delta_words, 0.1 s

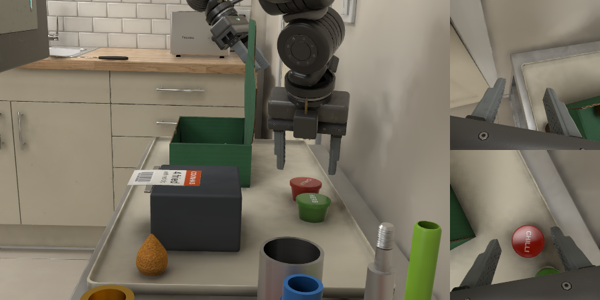R 133 233 767, 9 93 36, 97 0 -25, 68. L 78 126 1140, 61 74 -27, -40 0 -92, 52. Base. Camera 1147, 1 27 96, 100 -3 0

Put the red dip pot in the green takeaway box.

R down 27 tipaway 0 close 2 L right 0 B500500500
